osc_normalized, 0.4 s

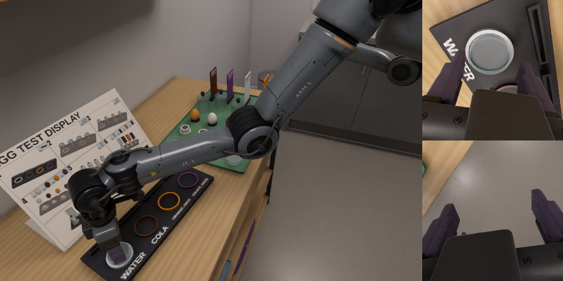R 522 -147 92, 0 0 -100, 0 -100 0, 94. L 141 787 64, 0 0 -100, 100 -1 0, 67. Base. Camera -299 709 680, 71 -32 -63, -44 -89 -4

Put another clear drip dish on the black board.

[0.000, 0.000, 0.000, 0.000, 0.000, 0.000, -1.00, 0.325, -0.339, 0.091, 0.000, 0.000, 0.025, -0.60, 0.000, 0.000, 0.000]
